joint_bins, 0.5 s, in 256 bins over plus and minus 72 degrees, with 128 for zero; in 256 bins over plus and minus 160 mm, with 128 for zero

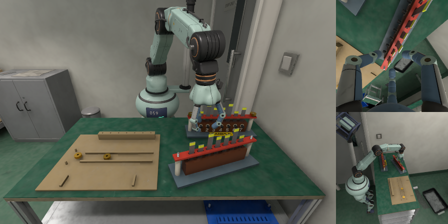R joints -17 39 64 3 71 1, 588 196 206, -1 8 -100, 97 26 1, 53, tips 0 -35 147, 29 17 147, -29 18 147. Torso joints 313. Base. Camera 1039 66 493, -88 1 -47, 1 100 0

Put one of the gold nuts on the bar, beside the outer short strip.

146 126 138 127 129 102 77 128 133 128 125 125 128 131 126 128 128 128 128 128
